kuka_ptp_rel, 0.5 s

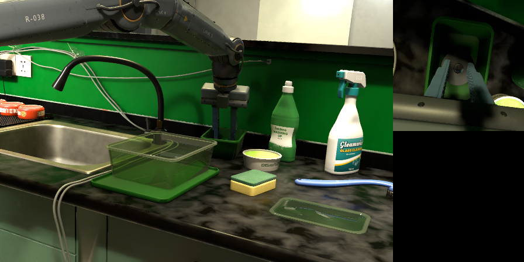R joints -37 71 36 8 57 -24, 736 573 892, 16 26 -95, 85 -52 0, 35. Torso joints 655. Camera 258 -625 1180, 30 93 -20, 95 -30 6

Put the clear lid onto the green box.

PTP_REL {A1 0.33, A2 -8.50, A3 14.99, A4 -2.92, A5 -0.47, A6 0.66}
